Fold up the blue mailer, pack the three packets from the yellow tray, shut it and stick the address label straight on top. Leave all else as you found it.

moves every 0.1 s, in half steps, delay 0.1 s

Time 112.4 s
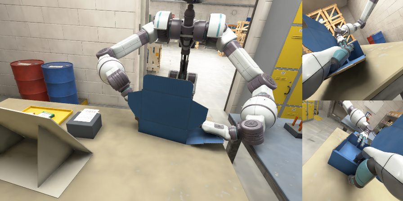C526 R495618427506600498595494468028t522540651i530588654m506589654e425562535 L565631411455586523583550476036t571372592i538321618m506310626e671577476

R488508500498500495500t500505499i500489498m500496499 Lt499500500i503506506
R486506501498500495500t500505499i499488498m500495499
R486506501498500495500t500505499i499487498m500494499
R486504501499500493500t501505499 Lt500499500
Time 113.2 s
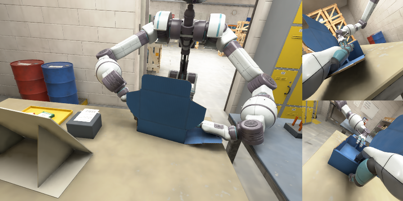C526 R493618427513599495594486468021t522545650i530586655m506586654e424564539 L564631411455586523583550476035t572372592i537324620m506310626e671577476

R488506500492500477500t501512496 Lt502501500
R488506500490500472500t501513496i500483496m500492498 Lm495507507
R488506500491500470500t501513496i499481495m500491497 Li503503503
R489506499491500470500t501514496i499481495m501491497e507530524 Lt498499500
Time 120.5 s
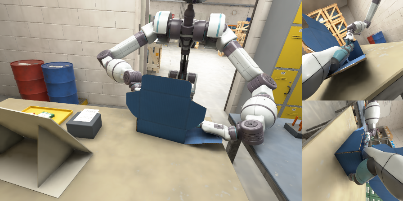C526 R494618427477573435595500467003t521545653i529568654m506569654e418571562 L564631411455586523583550477034t572372592i537323620m506311626e670577476

R500506500484500505500 Li504504505m495505506
R499506497485500506500 Li504503504
R501506498485500506500 Li504504505m495504505
R501506498484500505500 Li504504505
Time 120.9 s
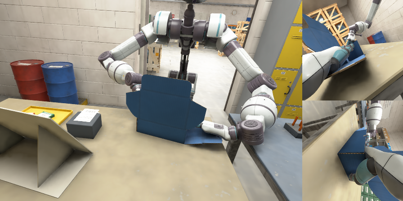C526 R494618427475565429595500468003t520544653i525567654m506569654e419574566 L564631411455586523583550477035t572372592i537323619m506310625e671577476

R501508498483500506500
R500510500482500508500 Lm495506507
R500512500477500508500 Li504504505
R498514499477500508500 Li504506506m495507508
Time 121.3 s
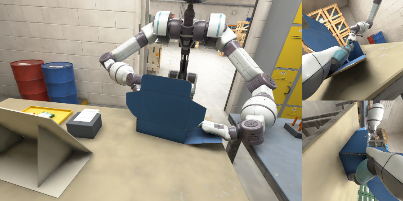C526 R494618427474561426594500467003t521544653i525567654m506568654e420576568 L564631411455586523583550477037t572372592i537321618m506309624e671577476

hold
hold
hold
R499516497 Lm495508508
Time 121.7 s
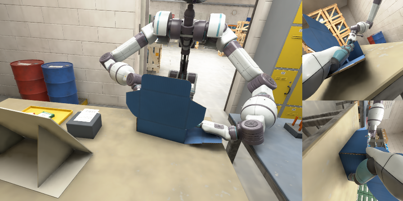C526 R494618428473561426594501467003t521544653i525567654m506568654e420576567 L565631411455586523583550476035t572372592i538324620m506309624e671577476

R500518496481498505500
R498520495484498505500 Lm496507508
R498522495484498505500 Lm496506507
R498524495486498504500 Lm496506507
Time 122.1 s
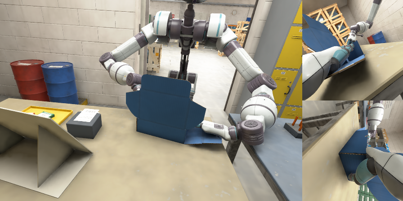C526 R494618428474562426594500467003t521544653i525567654m506568654e420575567 L565631411455586523583550477035t572372592i538324620m506311626e670577476

hold
R498524495486498504500
Li504503504
hold
Li504503504
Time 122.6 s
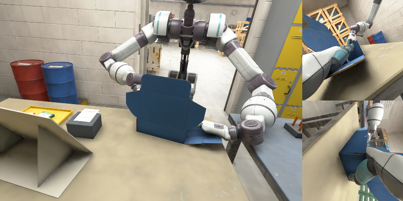C526 R494618428474563427594500467003t521543653i525567654m506567654e420575567 L565631411455586523583550477035t572372592i538322619m506311626e670577476

Rt504530488i504482492m500492496 Lm496506507
Rt503524492i504486495m500494497 Li504504504
Rt503520493i502488495m500495497 Li504505505
Rt502517494i500490496m501496498 Li504504504m496507507
Rt502516495i500491497 Li504504504m496507507
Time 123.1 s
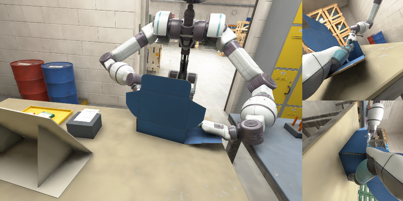C526 R494618428474562426594500467004t521543653i529567654m506568654e420576567 L564631411455586523583550477035t572372592i538323620m506310626e670577476

Rt501514496i500492497m500497499 Lm496507507
R497524496485498506500t501514496i500493497
R497522496t501513497
R497522496483500506500i500494498m500498499
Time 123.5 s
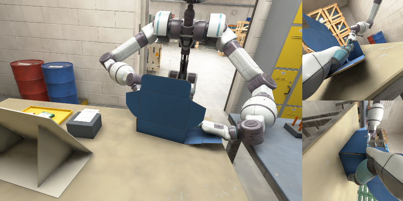C526 R494618428474562426594500467005t522542653i530567654m505568654e420576567 L565631411455586523584550477034t572372592i538323620m506312627e670577476

R497520496t501512497 Li504504505
R499520497483498506500 Lm497505506
Li503504505
R499522497483498506500
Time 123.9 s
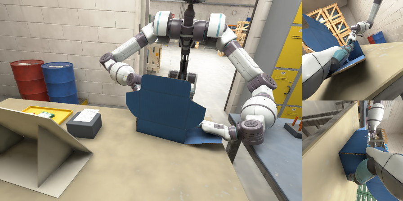C526 R494617428473560425594500467005t523542654i530567654m505568654e420576568 L565631411455586523583550477035t572372592i538322619m507311627e670577476

Lm496505505
Rt499511497
R497520496484498505500t500513496i499493497 Lm496504505
R497518496489498503500t500515495i499491497m501496498 Lm496504505
R498514495495498502500t500516495 Lm496504505
R498510495500498500500 Li503505506m496505506
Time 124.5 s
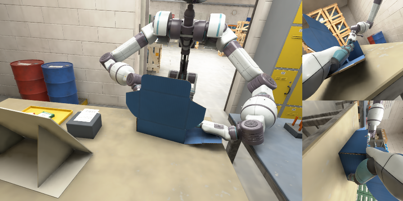C526 R494618428474561426594500467005t522543654i530567655m506568654e420576567 L565631411455586524583550477036t572372592i538322619m507310625e670577476

R498506495504498497500
R498504492509498496500
R498502492512500495500t501512497i500493498m500497499 Li503506506
R498502495t500504499i500498499m500499500
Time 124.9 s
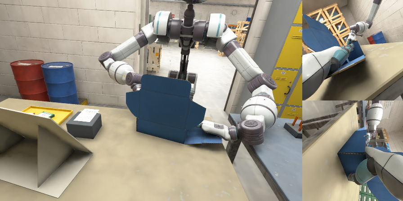C526 R494617427475566429594500467005t522543654i530567655m506568654e419572564 L564630411455586523583550477036t572372592i538322619m507310625e671577476

Rt500499500i500500499m500501500
Ri500501500 Li502504504
Rt500499500i500501500m500501500 Lm495506507
Ri500501500m500501500
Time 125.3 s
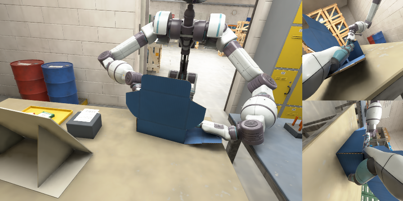C526 R494617427476568431594500467008t522541654i530569655m506569654e419572564 L564631411455586523583550477035t572372592i538324621m507309625e671577476

Rt500497500i500502500m500503500
Ri500503500m500504500 Li503502503m495506507
Ri500502500m500502500
Rt500501499i500503499m500502500 Lm496507508
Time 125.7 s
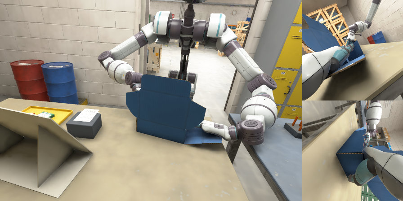C526 R494617427476568431594500467014t522538654i530572655m506573654e419572564 L564631411455586523583550476036t572372592i538323620m506308624e671577476

R498504495t499503499 Li502504504
R497504489i500502500
R495502481t499502500 Lm496508508
R492502477 Li502503504
